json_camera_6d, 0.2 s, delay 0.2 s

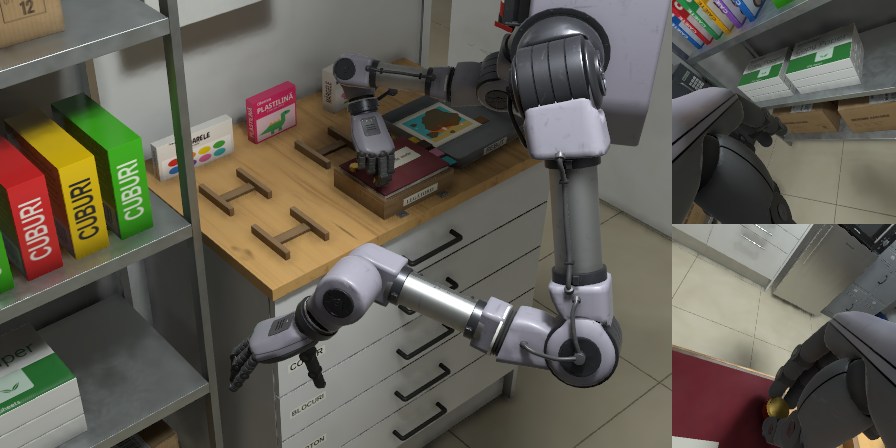R 92 -100 2091, 1 81 59, 35 55 -76, 15, tips 14 30 124, 22 60 125, 5 60 125, -12 42 57, -28 40 52. L -82 225 1483, 0 81 59, 98 13 -18, 96, tips 15 12 123, 26 -105 124, 5 -106 125, -16 -106 122, -40 -102 103. Base. Camera 1239, 0 -81 -59
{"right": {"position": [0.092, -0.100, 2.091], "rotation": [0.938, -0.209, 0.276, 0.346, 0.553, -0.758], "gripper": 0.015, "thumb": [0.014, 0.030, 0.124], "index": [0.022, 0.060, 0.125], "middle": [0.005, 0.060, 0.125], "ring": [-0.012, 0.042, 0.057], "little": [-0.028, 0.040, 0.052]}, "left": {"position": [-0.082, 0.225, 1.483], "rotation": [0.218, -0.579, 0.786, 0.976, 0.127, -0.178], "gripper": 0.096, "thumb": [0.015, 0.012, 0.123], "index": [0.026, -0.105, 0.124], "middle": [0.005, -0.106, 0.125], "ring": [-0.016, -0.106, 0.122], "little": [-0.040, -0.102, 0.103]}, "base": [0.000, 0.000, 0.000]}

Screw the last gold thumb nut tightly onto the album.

{"right": {"position": [0.092, -0.094, 2.095], "rotation": [0.947, -0.194, 0.256, 0.321, 0.559, -0.765], "gripper": 0.000, "thumb": [0.015, 0.041, 0.121], "index": [0.021, 0.053, 0.123], "middle": [0.005, 0.055, 0.123], "ring": [-0.012, 0.043, 0.056], "little": [-0.028, 0.040, 0.051]}, "left": {"position": [-0.082, 0.225, 1.483], "rotation": [0.218, -0.579, 0.786, 0.976, 0.127, -0.178], "gripper": 0.096, "thumb": [0.015, 0.012, 0.123], "index": [0.026, -0.105, 0.124], "middle": [0.005, -0.106, 0.125], "ring": [-0.016, -0.106, 0.122], "little": [-0.040, -0.102, 0.103]}, "base": [0.000, 0.000, 0.000]}
